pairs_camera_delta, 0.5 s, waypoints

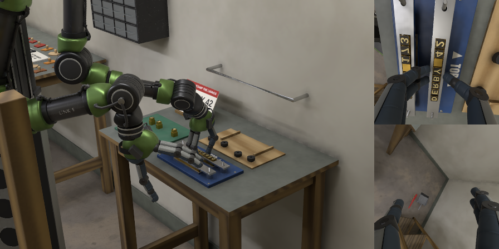R -29 127 1332, 70 68 22, 71 -61 -36, 126, tips 0 -75 146, 12 74 147, -12 74 147. L 53 93 1875, 4 91 41, 79 -28 54, 23, tips 0 21 145, 12 -20 147, -12 -20 146. Base. Camera 888, -4 -91 -41

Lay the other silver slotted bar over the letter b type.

R: rotation rx=+0.1 ry=+0.0 rz=+0.0 index index_x=+0 index_y=+0 index_z=+0 middle middle_x=+0 middle_y=+0 middle_z=+0 | L: position x=+0 y=+0 z=+0 grip=+9 thumb thumb_x=+0 thumb_y=+4 thumb_z=+0 index index_x=+0 index_y=-4 index_z=+0 middle middle_x=+0 middle_y=-4 middle_z=+0 | base forward=+0 left=+0 turn_left=+0.0
